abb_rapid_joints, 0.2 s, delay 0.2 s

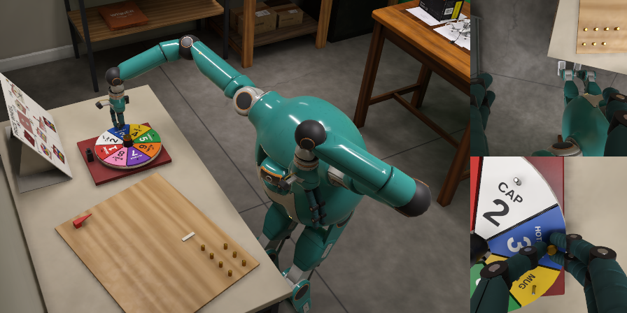R joints 57 110 -66 76 114 -66 82, 371 -679 70, 3 -5 -100, -18 -98 5, 2, tips 0 -10 146, 12 10 147, -12 8 146. L joints 157 93 -92 108 -48 115 -35, 330 291 411, 0 0 -100, 0 -100 0, 126, tips 0 75 145, 12 -74 147, -12 -74 147. Torso joints 435. Base. Camera 1069 927 1426, -47 -58 -67, -79 61 3
T_ROB_R: MoveAbsJ [57.3,109.9,-66.0,76.2,113.7,-66.3,81.8], vmax, fine, tool0;
T_ROB_R: g_MoveTo 1.6;
T_ROB_R: Set_thumb [0.0,-9.9,145.7];
T_ROB_R: Set_index [11.5,9.9,146.7];
T_ROB_R: Set_middle [-11.5,7.7,146.5];
T_ROB_L: MoveAbsJ [157.3,92.6,-92.2,108.1,-47.7,114.7,-35.2], vmax, fine, tool0;
T_ROB_L: g_MoveTo 126.1;
T_ROB_L: Set_thumb [0.0,75.1,145.4];
T_ROB_L: Set_index [11.5,-74.0,146.6];
T_ROB_L: Set_middle [-11.5,-74.0,146.5];
Set_torso [435.1];
Set_base [0.0,0.0,0.0];

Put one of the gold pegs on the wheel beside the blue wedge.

T_ROB_R: MoveAbsJ [57.4,109.9,-66.0,76.2,113.7,-66.4,81.8], vmax, fine, tool0;
T_ROB_R: g_MoveTo 16.3;
T_ROB_R: Set_thumb [0.0,-18.4,145.6];
T_ROB_R: Set_index [11.5,19.2,146.6];
T_ROB_R: Set_middle [-11.5,18.7,146.3];
T_ROB_L: MoveAbsJ [157.4,92.6,-92.2,108.0,-47.7,114.8,-35.2], vmax, fine, tool0;
Set_base [0.0,-0.1,0.0];
